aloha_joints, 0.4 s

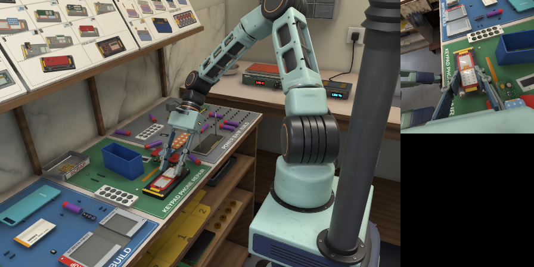R joints 63 45 44 111 11 53 58, 432 -30 43, 0 67 -74, 100 0 0, 41. Torso joints 328. Base. Camera -88 671 623, 45 -76 -47, -87 -49 -4
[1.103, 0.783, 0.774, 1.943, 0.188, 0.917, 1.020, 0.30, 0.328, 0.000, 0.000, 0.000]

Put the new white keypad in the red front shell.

[1.100, 0.791, 0.768, 1.948, 0.190, 0.900, 1.019, 0.28, 0.328, 0.000, 0.000, 0.000]
